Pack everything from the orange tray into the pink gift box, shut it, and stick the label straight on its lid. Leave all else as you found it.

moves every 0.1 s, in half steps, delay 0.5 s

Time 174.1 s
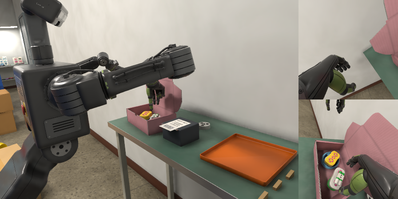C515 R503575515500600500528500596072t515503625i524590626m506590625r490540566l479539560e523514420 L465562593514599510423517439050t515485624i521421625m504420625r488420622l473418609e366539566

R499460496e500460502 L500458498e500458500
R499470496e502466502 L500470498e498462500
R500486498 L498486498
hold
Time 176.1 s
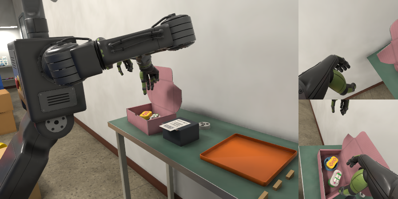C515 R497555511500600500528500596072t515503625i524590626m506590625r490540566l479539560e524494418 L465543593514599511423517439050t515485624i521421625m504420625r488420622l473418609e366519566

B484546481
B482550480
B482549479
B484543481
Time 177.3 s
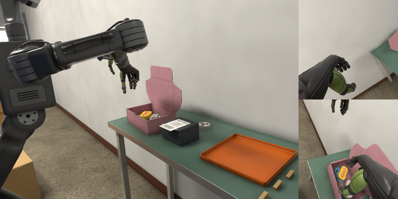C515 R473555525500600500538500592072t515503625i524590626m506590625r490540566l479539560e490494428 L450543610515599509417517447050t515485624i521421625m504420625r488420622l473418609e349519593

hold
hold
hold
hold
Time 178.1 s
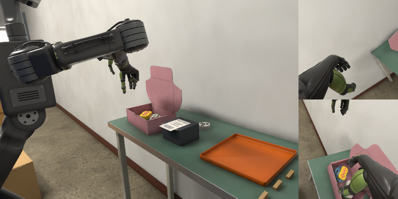C515 R473555524500600500538500592072t515503625i524590626m506590625r490540566l479539560e490494429 L450543610515599509417517447050t515485624i521421625m504420625r488420622l473418609e348519593

Rt500487498i498512498m498514500r495545553l497523545
Rm498511499r498560540l491556540
Ri499505499m499506500r499550516l492559519
Rm500502500r501525501l496542497
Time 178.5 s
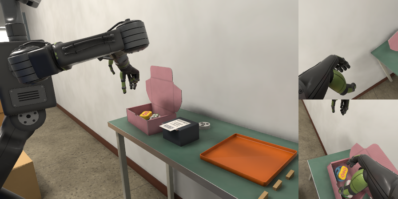C515 R473555524500600500538500592072t515503625i524590626m506590625r490540566l479539560e490494429 L450543609515599509417517448050t515485624i521421625m504420625r488420622l473418609e349519593

Rr501512498l501516494
Rr500507499l501507496
R502494498502502498500t500513501i500493501m500492500r500493499l500492504 L505498495502500496500
R512486497509508493500t500517501i500488501m500488500r500489500l500489505 L524504485505504489500
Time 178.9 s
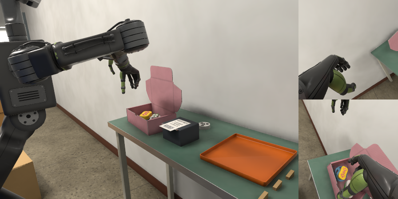C515 R473555524500600500538500592096t515491624i522602625m505603626r487564617l478548598e490494429 L450543609515599509417517448050t515485624i521421625m504420625r488420622l473418609e349519593

R523478495514512488500t500515501i500486501m500489500r500489500l500489504 L545508475508508481500
R531472494516516484500i500489500m500488500r500489500l500495501 L560512471513508473500
R535468494520520482500t500503500i500495500m500493500r500495500l500499500 L566514468516510468500
R537468496522520481500t500510500i500499500m500499500r500496500l500502500 L571516464514512467500
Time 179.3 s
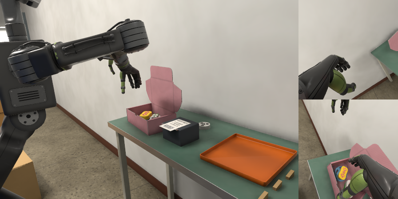C515 R473555524500600500538500592096t515488623i521606624m504606625r488605622l473600605e490494429 L450543609515599509417517448050t515485624i521421625m504420625r488420622l473418609e349519593

R535468496520520480500t500504500i500496500m500495500r500496500l500499500 L571516466514510467500
R535468496520520480500t500506500i500496500m500497500l500498500 L568514468514510467500
R537468496522520481500t500498500i500500499m500499500r500499500l500499500 L569514466516510468500
R535470496522520481500i500499500m500498500r500499500l499500500e500504500 L571514466516510468500
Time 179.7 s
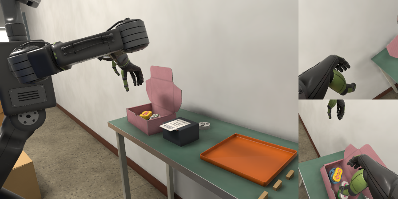C515 R477552524507600507544491589074t515504624i521592626m504595625r488594622l473588609e490494426 L458544606525596513417529452050t515485624i521421625m504420625r488420622l473418609e351523593

R535470496520522480500i500499500l499500500e502504504 L571516466516510468500
R534468498520520480500l500499500e501508508 L570516468516510466500
R534468498520520482500l501500500 L566516472514510467500
R535472496520520482500 L553514476511508475500
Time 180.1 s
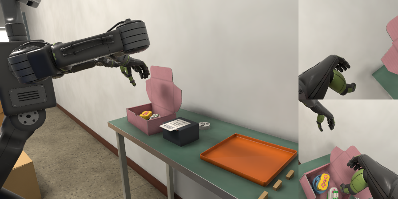C515 R487544524525594522555468577060t515511624i521586626m504587626r488586622l473587609e490495424 L476548599552583520425555464050t515485624i521421625m504420625r488420622l473418609e358533591

R535470496520520480500 L536508482508504483500
R534470498520520480500 L515502490505502491500
R532472498520520482500
R524476499516516486500 L498496500
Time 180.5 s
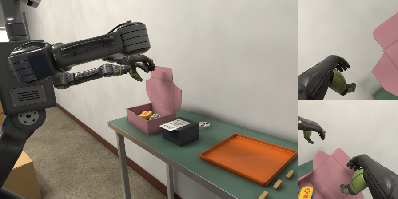C515 R496537525542585532560448561060t515510624i521585625m504585626r488585622l472587609e491496424 L493551592572565524439576477050t515485624i521421625m504420625r488420622l473418609e368550583

R516482500511510489500
R508490499
R502496496502502498500
hold
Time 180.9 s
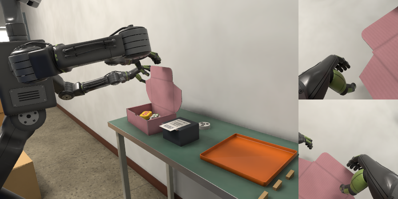C515 R503531525556574536559433545060t515509624i521585625m504585626r488585622l473587609e491499426 L502554588581554524449584484050t515485624i521421625m504420625r488420622l473418609e375562573

hold
hold
hold
hold
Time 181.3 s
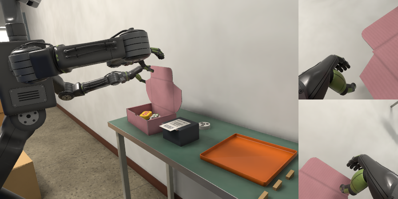C515 R509527525567564537557424531060t515509624i521585625m504585626r488585622l473587609e491501429 L502554589581553524449585485050t515485624i521421625m504420625r488420622l473418609e375562572

R496500500
Re500494502
R498498498
hold
R500498498
R519502508
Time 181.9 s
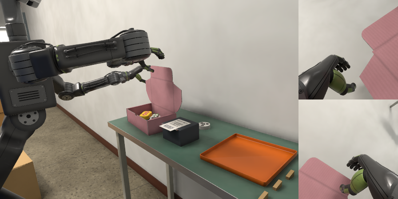C515 R509527525567564537556423530060t515509624i521585625m504585626r488585622l473587609e491501429 L502554588581553524449585485050t515485624i521421625m504420625r488420622l473418609e376562572

R544508523498500500500
R549524526500500496500
R540542521503502492500e500530518
R523556511505502489500e500540520
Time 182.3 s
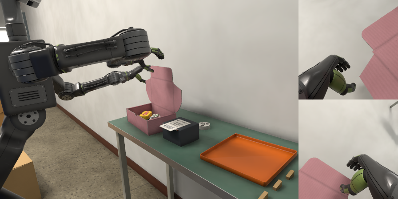C515 R509527525567564537556423531060t515509624i521585625m504585626r488585622l473587609e491500429 L502554588581553524449585485050t515485624i521421625m504420625r488420622l473418609e375562572

R506560501508500485500e498544516 Le502498504
R497546494513500479500
R493520493515500472500
R489504493518500468500
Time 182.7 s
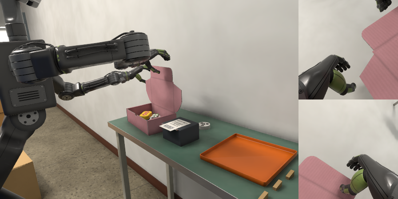C515 R517531530568563537555422530060t515509624i521585625m504585626r488585622l473587609e491503431 L502554589581553524449585485050t515485624i521421625m504420625r488420622l473418609e376562572

R489504491518500470500
R489506491516500470500e491530521
R489506493518500468500e491524521
R489506493518500468500
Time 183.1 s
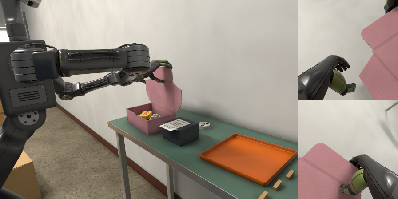C515 R519542531576550541544414524060t515509624i521585625m504585626r488585622l473587609e490512434 L502554588581553524449585485050t515485624i521421625m504420625r488420622l473418609e375561573

R489510493518500468500
R485514488516500470500l499498500e485554510
R478520485513502475500i500498500e484560502
R474530481510502483500e484558496
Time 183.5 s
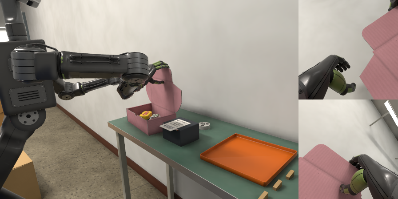C515 R517542530585525546522403513060t515509624i521585625m504585626r488585622l473588609e489519437 L502554588581553524449585485050t515485624i521421625m504420625r488420622l473418609e375561573

R470542480i500496500l500496501e483560490
R474554481i500493500r500496499l500495501e482558486
R482564484497500506500i500490501l500491502e480556483
R491564489497500506500i500489501r500493500l500491502e478556485
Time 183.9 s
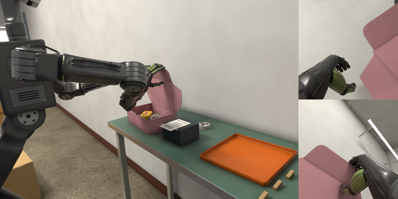C515 R514542529587503548502400502060t515510624i521586625m504585626r487586622l473588609e487527441 L502554588581553524449585485050t515485624i521421625m504420625r488420622l473418609e375561573

R495558491498500504500i500492500r500495500l499494502e477552489
R504552497m500498500l500494502e475548493
R514546502m499498499l500500501
R514532502500502504500i499495500l500503499
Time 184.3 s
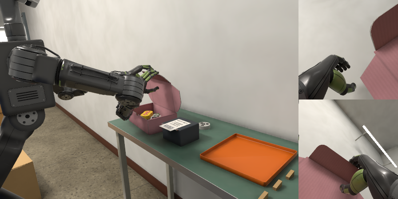C515 R506550525588494548494400497062t515509624i521589625m504585626r487588621l472591608e483538439 L501553588581553524449585485050t515485624i521421625m504420625r488420622l473418609e376561573

Rl500504499
Rm500498500r500500501
R504502497r500501501
Rt500502500i500496500m500499500r500497500l500498500
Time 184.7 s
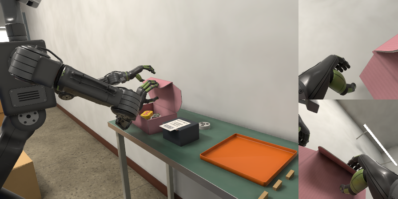C515 R506562524587495548496400498060t515509624i522584625m504585626r488583621l472583610e479550436 L502554588581553524449585485050t515485624i521421625m504420625r488420622l473418609e376561573

R500482496t500503500i500497500r500496500l500494500
R497454496500504502500t500508500i500496500m500498500l500495500
R506434499498504504500r500499500
R520428500t500507500i500495500m501497500r500499500l500498500
R530436483497500506500t500507499i500494500m501496500r500499500l500499500e530456471
